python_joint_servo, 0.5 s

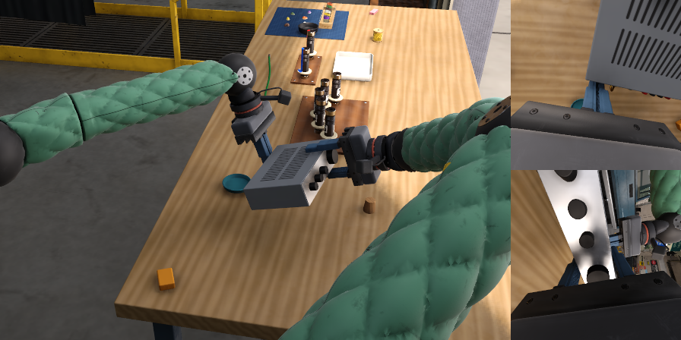R joints -53 142 19 82 37 58 151, 919 -318 152, 21 90 -37, 8 36 93, 51. L joints 93 1 -91 49 110 -79 123, 972 -208 105, -8 -36 -93, -97 22 0, 3. Torso joints 572. Camera -88 -383 813, 81 16 -56, 19 -98 0
right.servo_j([-0.926, 2.487, 0.327, 1.434, 0.652, 1.004, 2.637])
right.gripper.move(0.051)
left.servo_j([1.621, 0.018, -1.583, 0.850, 1.924, -1.370, 2.147])
left.gripper.move(0.003)
torso.move(0.572)

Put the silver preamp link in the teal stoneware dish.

right.servo_j([-0.931, 2.482, 0.333, 1.430, 0.659, 1.020, 2.644])
right.gripper.move(0.041)
left.servo_j([1.618, 0.033, -1.585, 0.859, 1.916, -1.371, 2.154])
left.gripper.move(0.000)
